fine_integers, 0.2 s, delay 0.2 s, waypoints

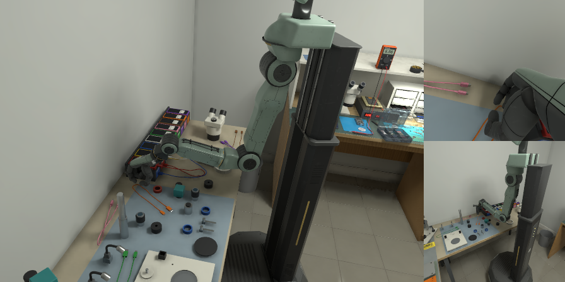R 618 -6 831, 11 15 -98, 84 -54 1, 5, tips 22 39 129, 24 74 131, 8 52 90, -13 49 80. Base. Camera 456 1127 1745, -11 -85 -52, -99 9 6
61801,-596,83092,-26760,-14708,-2533,534,2217,3872,12871,2372,7402,13059,826,5231,8987,-1324,4867,7957,0,0,0

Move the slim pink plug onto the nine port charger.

67342,4908,81092,-22259,-20369,-1956,525,2216,3883,12837,2322,7467,13092,824,5239,9006,-1323,4824,7899,8,0,3
